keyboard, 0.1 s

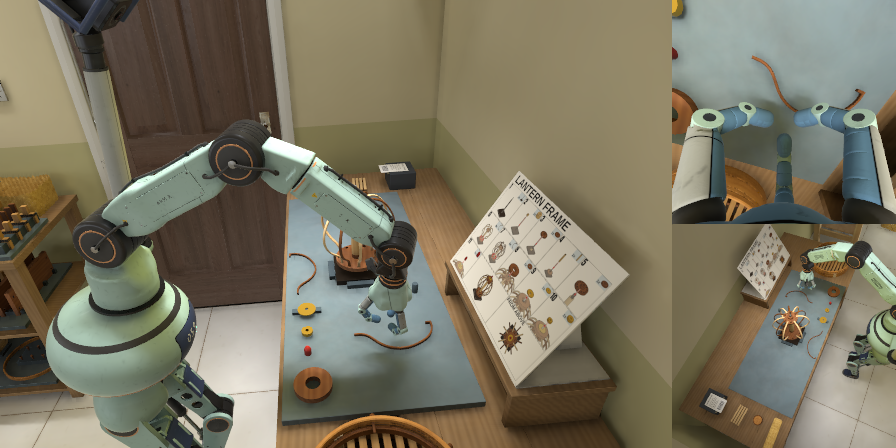R 84 744 774, -6 98 17, 100 7 -4, 26, tips 0 -21 132, 18 10 133, -18 11 132. Base. Camera 851, -2 52 86, 100 5 0

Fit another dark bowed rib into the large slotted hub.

> d15 f13 w1 k3 e3
